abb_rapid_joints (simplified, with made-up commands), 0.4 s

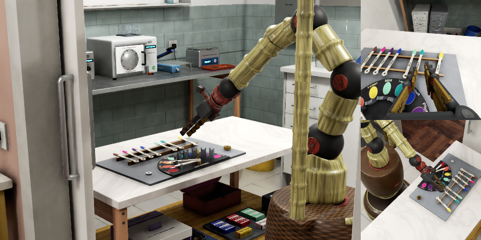R joints -4 -21 52 102 81 8 92, 624 81 94, 70 18 -69, 25 -97 0, 21. Torso joints 30. Camera -992 1401 648, 76 -61 -24, -63 -78 -1
MoveAbsJ [-4.3,-21.1,52.1,102.2,81.0,7.5,92.1], v10, fine, tool0;
g_MoveTo 20.7;
Set_torso [30.1];

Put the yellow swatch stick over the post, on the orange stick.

MoveAbsJ [-6.6,-22.4,67.1,86.6,88.7,-10.2,100.0], v200, fine, tool0;
